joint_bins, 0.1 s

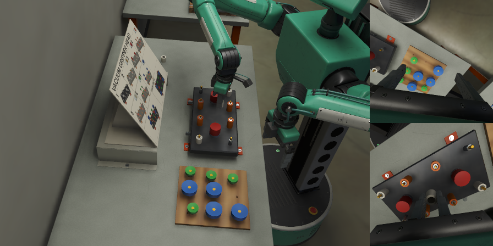R joints 111 16 -101 111 -73 78 -51, 452 21 133, 0 -1 -100, 61 79 -1, 23. L joints -8 120 24 120 123 -87 38, 425 382 264, 0 0 -100, 0 100 0, 110. Torso joints 581. Base. Camera 945 1016 1151, -23 -65 -72, -96 28 5

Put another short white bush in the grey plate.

128 116 130 117 130 129 130 33 128 128 128 128 128 128 128 255 128 128 128 128
